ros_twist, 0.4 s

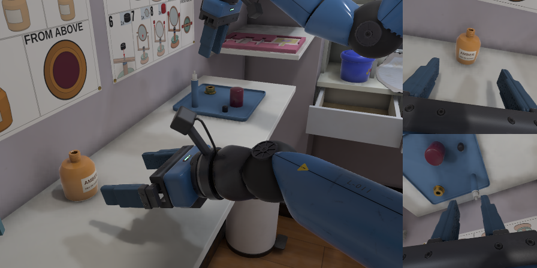R 636 -274 159, 30 -1 -95, 4 100 0, 36. L 531 131 57, 95 12 -29, 12 -99 0, 94. Base. Camera 195 462 358, 48 -76 -45, -85 -53 -1

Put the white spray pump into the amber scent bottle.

right_twist: {linear: {x: 0.000, y: 0.000, z: 0.000}, angular: {x: 0.00, y: 0.00, z: 0.00}}
right_gripper: {position: 0.036}
left_twist: {linear: {x: 0.000, y: 0.000, z: 0.000}, angular: {x: 0.00, y: 0.00, z: 0.00}}
left_gripper: {position: 0.094}
cmd_vel: {linear: {x: 0.084, y: -0.023}, angular: {z: 0.065}}
